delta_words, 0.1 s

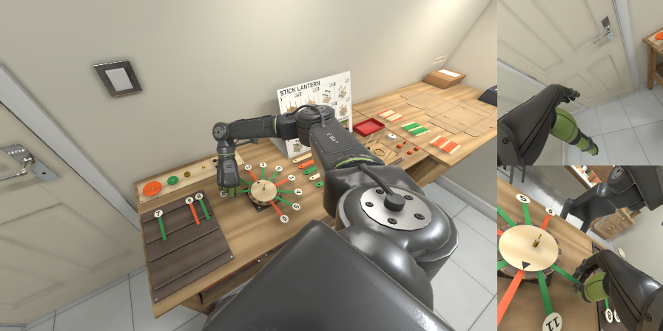R -56 575 385, -6 100 -7, 19 -6 -98, 4, tips 13 37 124, 24 56 125, 5 56 125, -10 42 56, -22 42 51. L -569 263 -174, 0 100 0, 66 0 -75, 96, tips 15 12 123, 21 -106 124, 4 -106 125, -13 -107 122, -28 -104 102. Base. Head -41 48. Camera 606, 0 74 67, 100 0 0

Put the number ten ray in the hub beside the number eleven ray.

R right 2 down 1 away 1 tipaway 0 close 4t500502499i499499499m500499499r500500500l500500500 L right 0 B500500500
